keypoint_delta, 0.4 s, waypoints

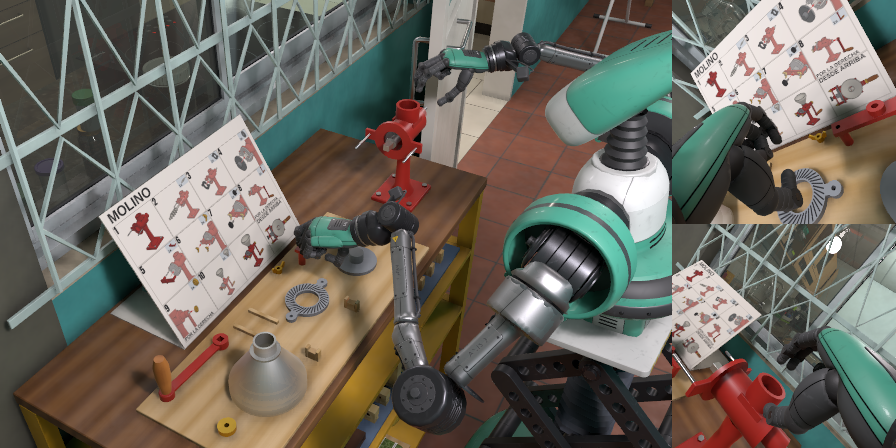R 212 740 1416, -60 80 -3, -79 -60 -5, 50, tips 15 15 124, 24 79 125, 6 80 125, -10 40 66, -21 39 59. L -41 923 1073, -33 93 13, 89 36 -27, 20, tips 17 -23 106, 17 -71 107, 6 -43 74, -10 -40 66, -21 -39 59. Base. Camera 1024, 0 62 79, 100 0 0

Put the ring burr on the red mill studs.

R500500500504502500497497500t500500500i500500500m500500500r500500500l500500500 L472512469566504469568528486t500500500i500500500m500500500r500500500l500500500 B500500500
